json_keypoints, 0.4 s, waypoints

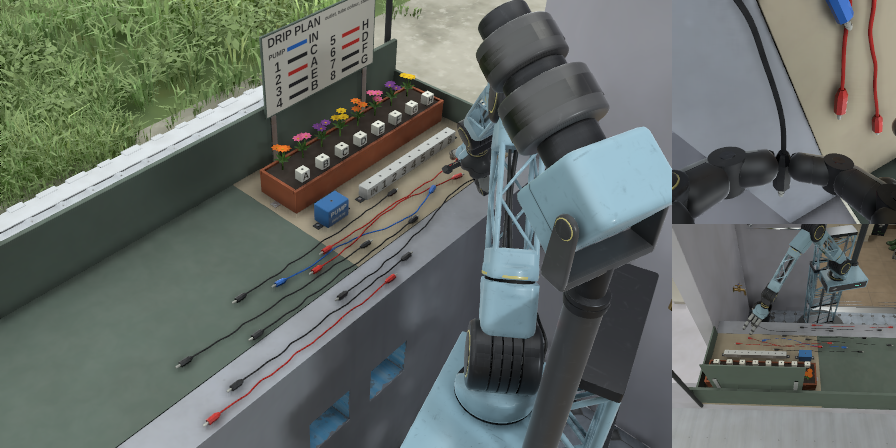R 358 -743 976, 6 -45 -89, 70 -61 36, 7, tips 0 -17 157, 30 97 175, 0 13 159, -30 95 176. Camera -88 957 2276, 36 -67 -65, -88 -47 0
{"arm": {"points": [350.6, -688.6, 1082.8, 349.0, -735.0, 971.3, 367.7, -751.2, 981.0], "thumb": [0.0, -16.7, 157.0], "index": [30.3, 96.9, 175.2], "middle": [0.0, 13.2, 159.3], "ring": [-30.3, 94.7, 176.0]}}

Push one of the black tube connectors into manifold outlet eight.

{"arm": {"points": [358.1, -684.1, 1102.0, 366.1, -749.7, 1001.3, 374.2, -763.7, 1013.1], "thumb": [0.0, -0.6, 147.7], "index": [30.3, 95.6, 176.0], "middle": [0.0, -12.7, 142.8], "ring": [-30.3, 94.4, 175.9]}}
